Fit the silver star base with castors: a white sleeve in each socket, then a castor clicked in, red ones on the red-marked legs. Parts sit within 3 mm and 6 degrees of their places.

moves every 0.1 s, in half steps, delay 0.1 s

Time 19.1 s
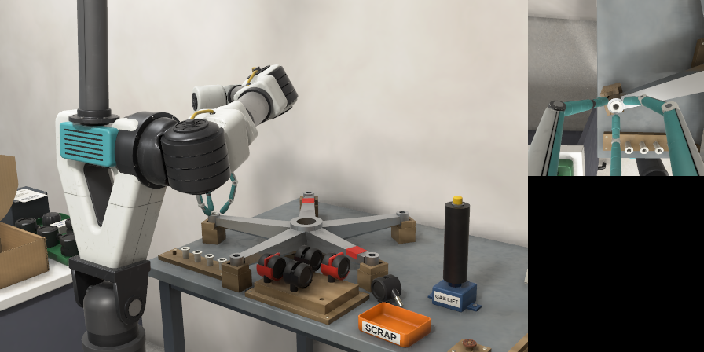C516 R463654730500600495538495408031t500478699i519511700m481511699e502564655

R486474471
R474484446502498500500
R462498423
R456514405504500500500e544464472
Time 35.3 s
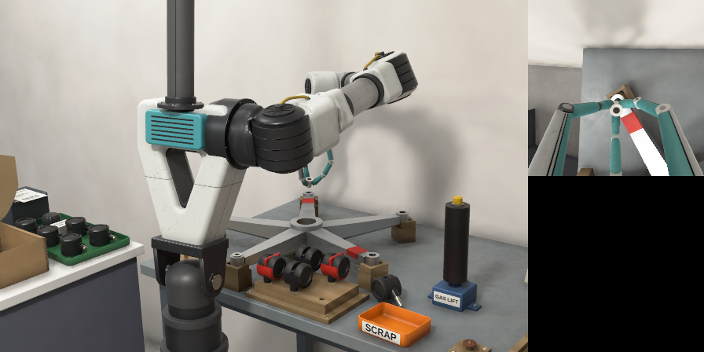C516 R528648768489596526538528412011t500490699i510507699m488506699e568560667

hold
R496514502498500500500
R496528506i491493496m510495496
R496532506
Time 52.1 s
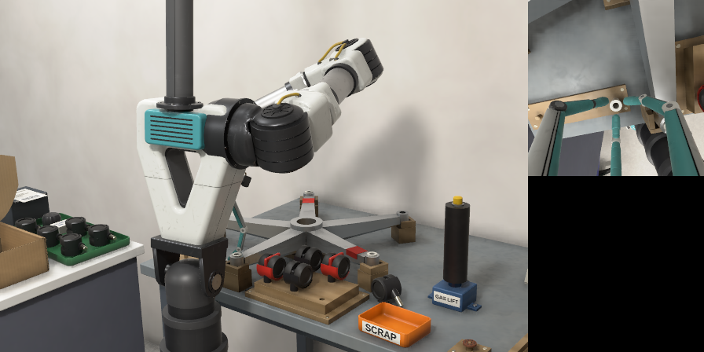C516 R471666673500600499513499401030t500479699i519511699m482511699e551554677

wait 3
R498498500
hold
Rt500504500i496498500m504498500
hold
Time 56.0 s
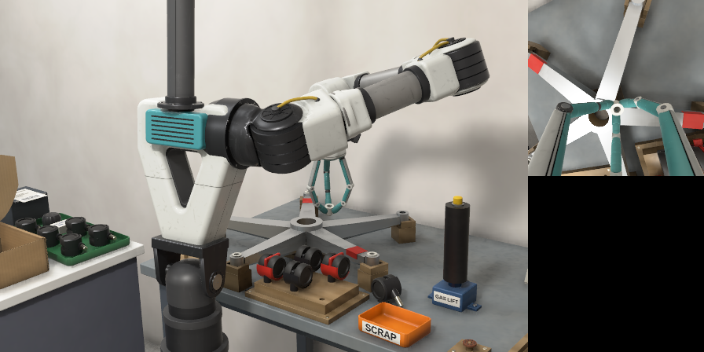C516 R539646701500599517503517401011t500489698i511507699m490506699e595550624

R620502545510506499500e520524452
R620504545510506499500
R618506543510506499500
R618508543510506499500
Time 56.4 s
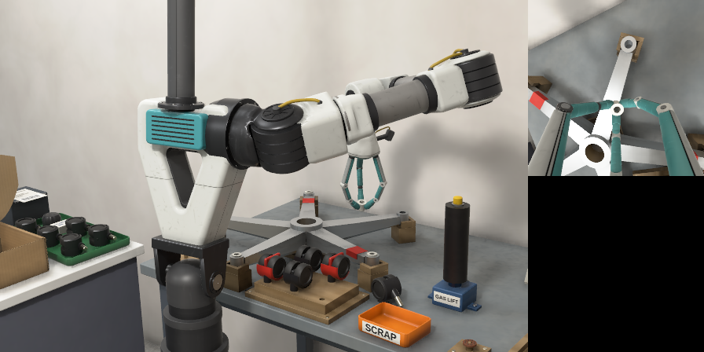C516 R561647709500598522500522402011t500489698i511507699m490506699e598555616

R612510541508506499500
R599512536508504499500
R574512526
R541506515506502498500t500508498m513493495
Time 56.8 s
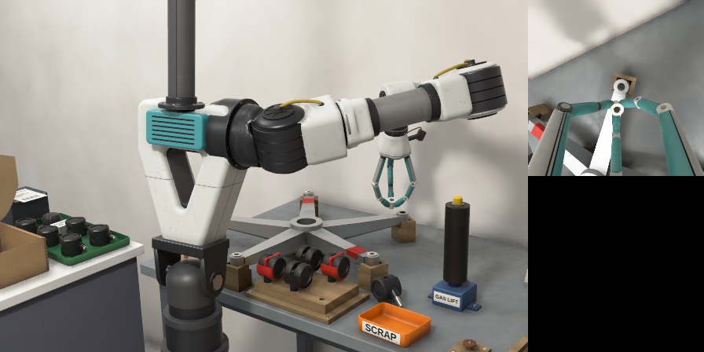C516 R580649717500596526497526404011t500489698i511507699m490506699e600560613

hold
hold
hold
hold
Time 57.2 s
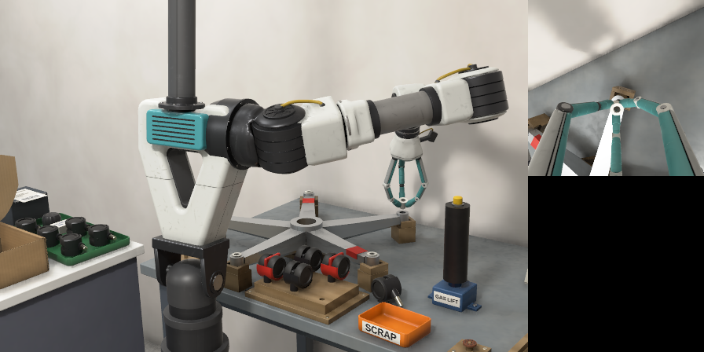C516 R586650719501596529496529404011t500489699i511506699m490506699e600561612

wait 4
R496496498
hold
hold
hold
R496506502490500501500
R496514504484500499500
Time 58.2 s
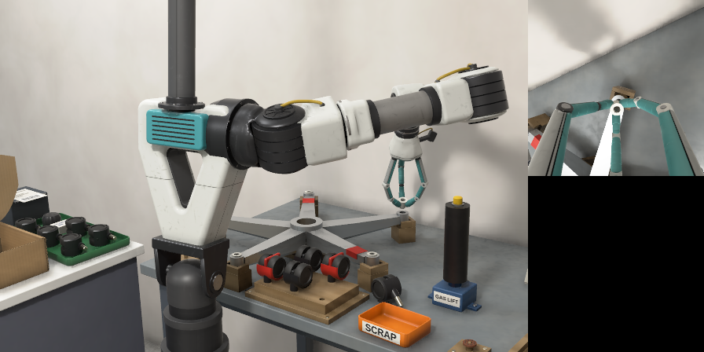C516 R586650719502596529496529404011t500489699i511506699m490506699e600561612

R494518504484500499500e489496545
R496516502e494498525
R498508496e498500506
R498504494496500498500i486493494e500506502
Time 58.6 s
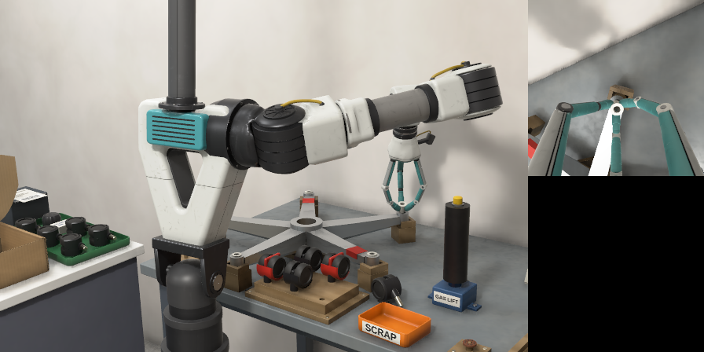C516 R585653719502598521496521402011t500489699i511506699m490506699e599560618

R498502500484500499500e491502535
R497500510468500501500
R497502516456500501500
R495502518454500502500
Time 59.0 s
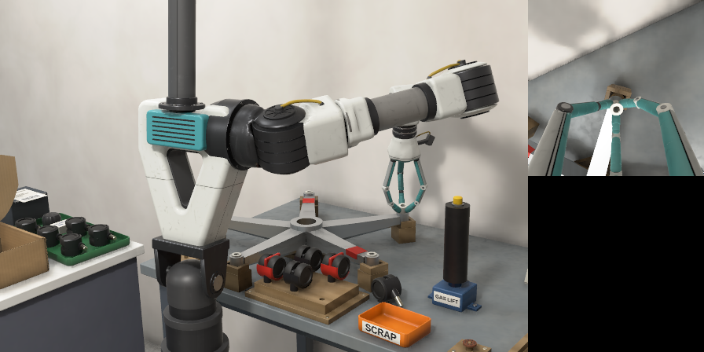C516 R586654718502599513496513401011t500488699i511506699m490505699e597560623

R495500514468500501500
hold
hold
R498498498
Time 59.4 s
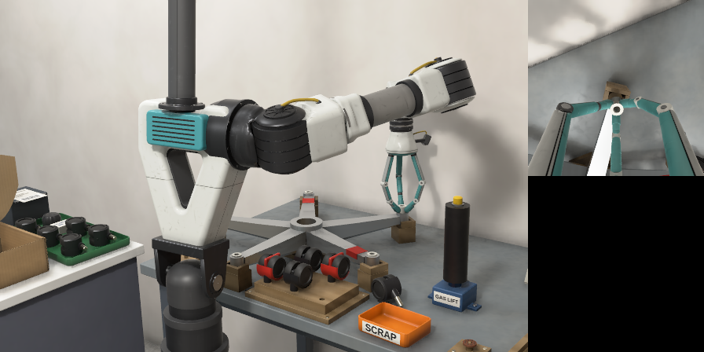C516 R585654720501600492496492400011t500489699i511506699m490506699e591561638

hold
hold
Rt500504499i493496498m506497498
Rt500499500i500500501m501500500
Ri501500500m499500500
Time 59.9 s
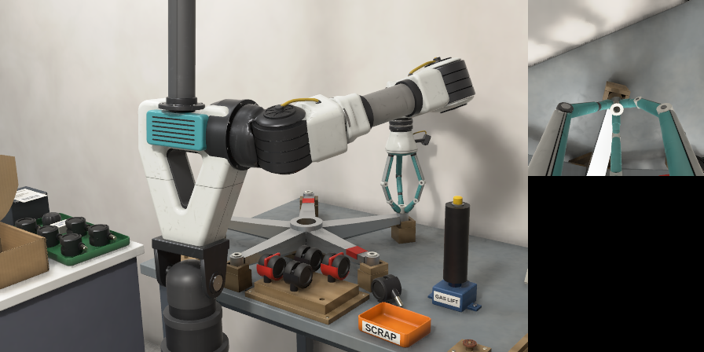C516 R586654720501600492496492400011t500489699i511506699m490506699e591561639

Rt500498500i501501499m499501500
Rt500498500i501501499m498501500
Rt500497500i502501500m498501500
Rt500489501i507504501m492504500
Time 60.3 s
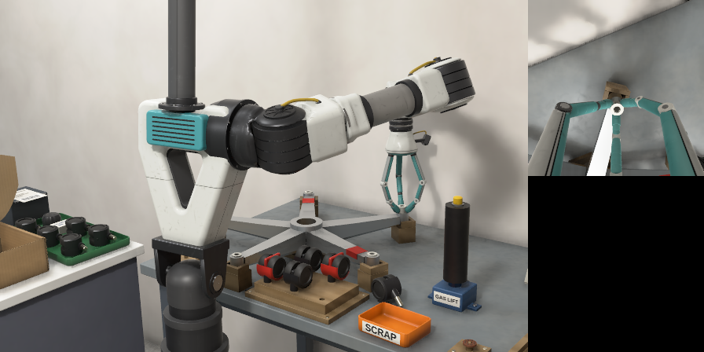C516 R586654720501600492496492400015t500487699i513508699m488507699e591561639

Rt500481501i512507501m488507500
Rt500481500i516509500m485509500
Rt500486500i514508500m486508500
Rt500494500
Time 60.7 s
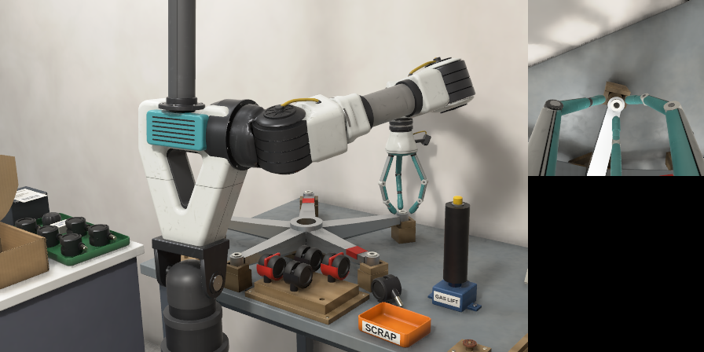C516 R586655720501600492496492400046t500468700i525514700m476514699e591561639

Ri503502500
hold
hold
R498492500
R498484500
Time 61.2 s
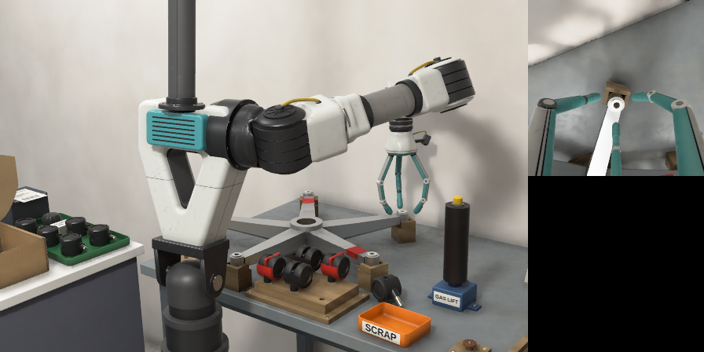C516 R586655720501600492496492400063t500462700i533519699m467519699e591561639

R493474487500504500500
R485466463498506498500
R475466432496510496500
R466472404494514494500
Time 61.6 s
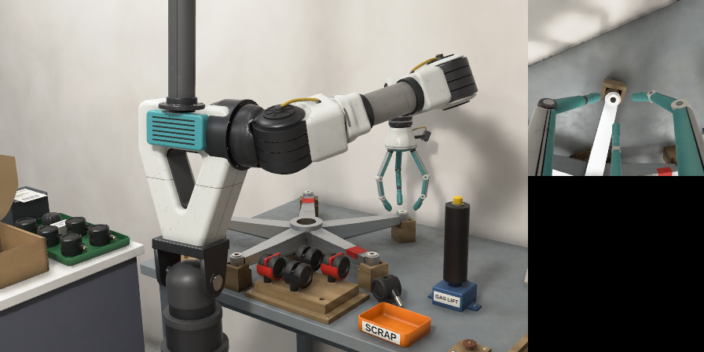C516 R584651716501600492494492401063t500462700i533519699m467519699e592559636

R463482389493518492500e524472424
R461488381493518492500
R458492379493518492500
R458494377493518492500
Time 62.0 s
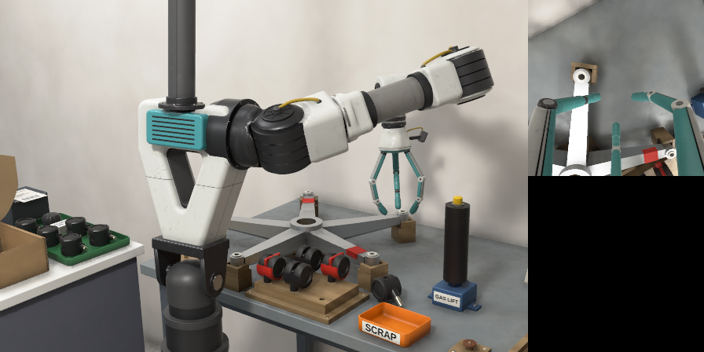C516 R579648697505599488484489402063t500462700i533519699m467519699e596554624

R458496379493518492500
R460498379491518493500e514496423
R460502379491518493500e512498423
R460504379493518492500e508504425
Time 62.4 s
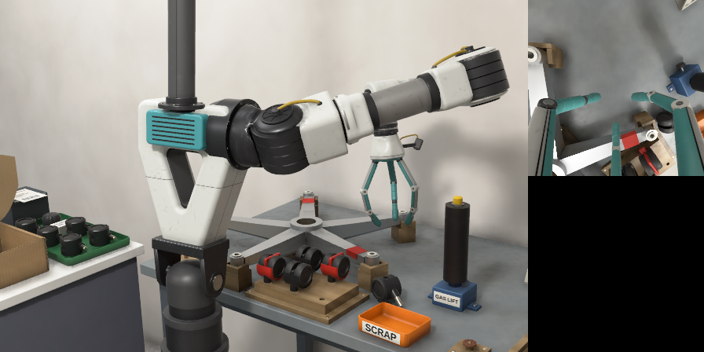C516 R573647679508599485474488404063t500462700i533519699m467519699e599552610

R458504377493518492500e512520417
R460506377493518492500e511534415
R460510379493518492500e508536419
R463512381493516491500e504534423
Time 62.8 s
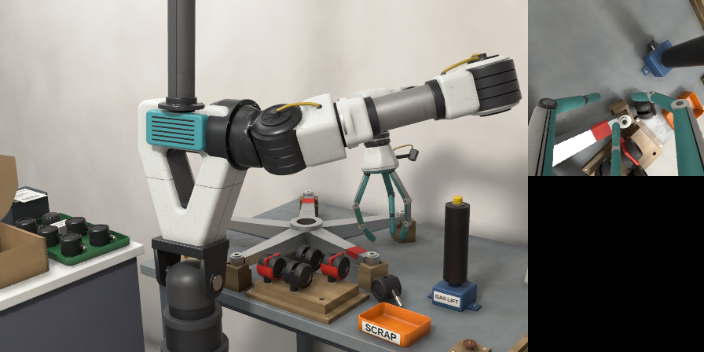C516 R567649655511598481462486408063t500462700i533519699m467519699e601554596

R463518389493516491500e502532430
R468524400493514492500e501534436
R478522427496512494500e498526452
R487514459
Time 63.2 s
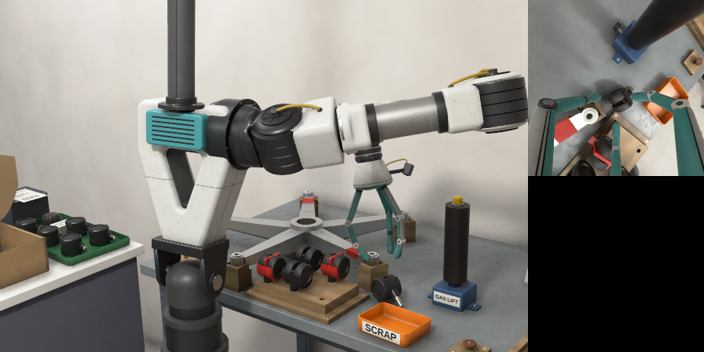C516 R561652636514596477453486413063t500462700i533519699m467519699e601560584

R493504485
hold
hold
R500514496
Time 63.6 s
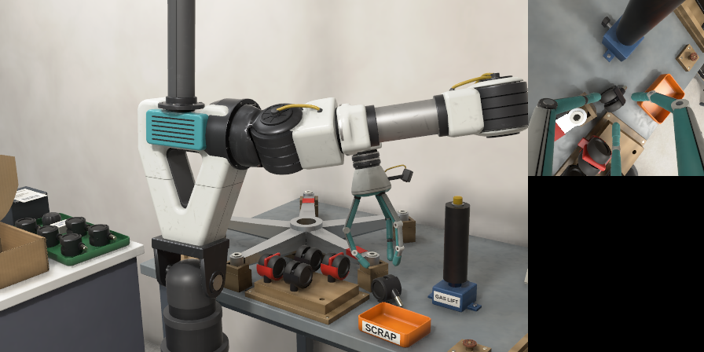C516 R561654632514596476451486414063t500462700i533519699m467519699e601561581

R503532490
R505546486e500540476
R505550484
R505552486
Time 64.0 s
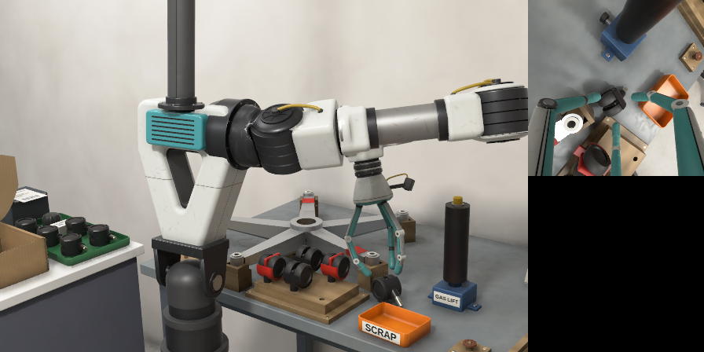C516 R562659631514596476451485414063t500462700i533519699m467519699e601564580

R505546488
R503532492
hold
hold
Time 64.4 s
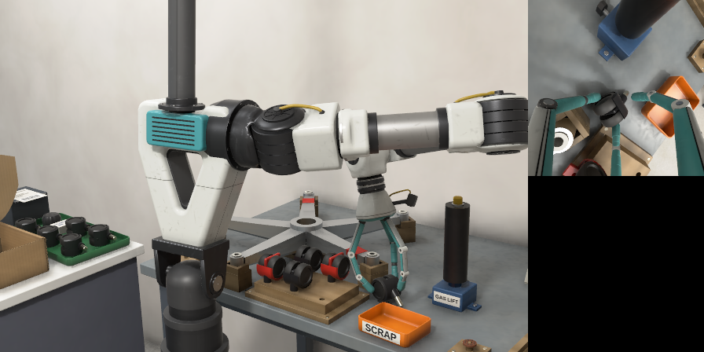C516 R563667629514596476451485414063t500462700i533519699m467519699e602568579

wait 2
Rt500506500i495497500m504497500
Rt500511500i491494500m509494500
Rt500512500i490494500m510494500
Rt500512500i490494500m510494500
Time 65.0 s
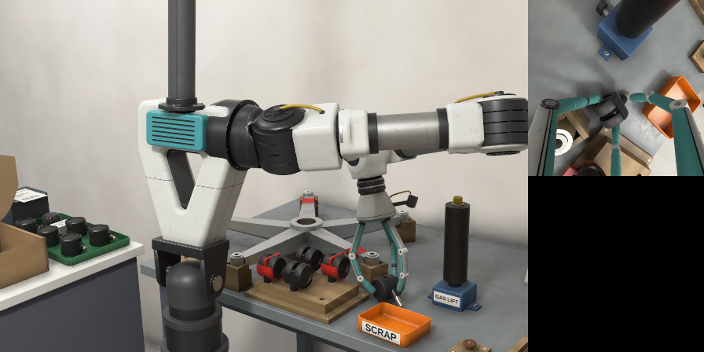C516 R563667629514596476451486414052t500468700i528516700m471516699e602569579

Rt500499500i490494500m500501500
Ri490494500m499500500
Rt500507498i496498498m507494498
Rt500516496i489494495m517490495
